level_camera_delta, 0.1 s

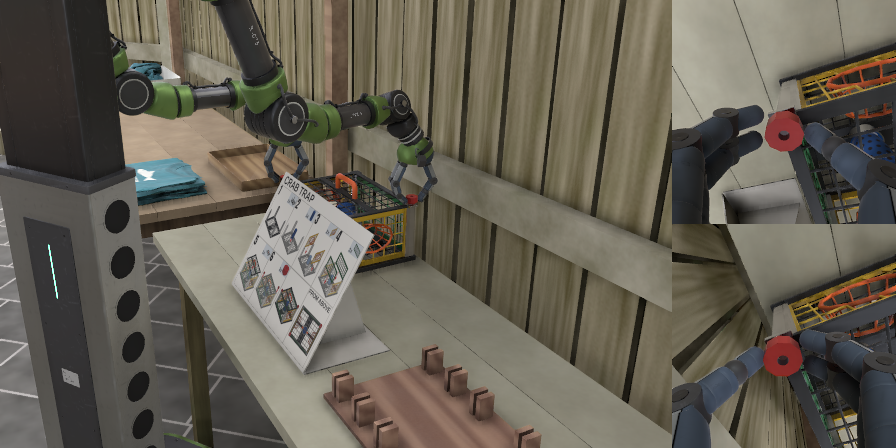R 185 630 1706, -5 100 -1, -98 -5 -20, 28, tips 0 -24 145, 12 21 146, -12 23 146. L -137 628 1863, -4 100 -1, 100 4 7, 33, tips 0 25 145, 12 -24 146, -12 -24 146. Base. Camera 1582, 0 38 92, 100 0 0

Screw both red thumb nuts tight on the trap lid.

R502499500501462498499t500500500i500500500m500499500 L501500499500468499501t500500500i500500500m500500500 B500500500
